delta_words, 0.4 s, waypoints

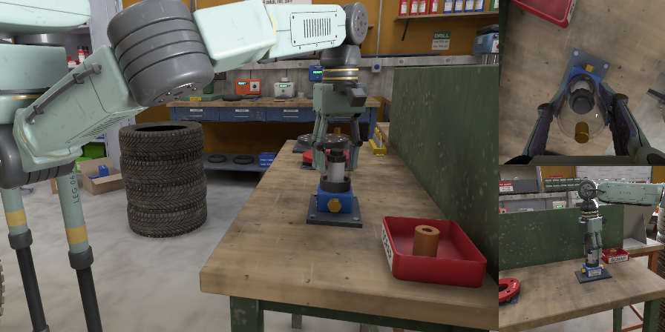R 165 171 644, 0 100 -1, -99 0 -16, 56. Camera 1157, -1 27 96, 100 2 0

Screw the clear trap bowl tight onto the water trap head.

R left 1 away 1 cw 9 close 7
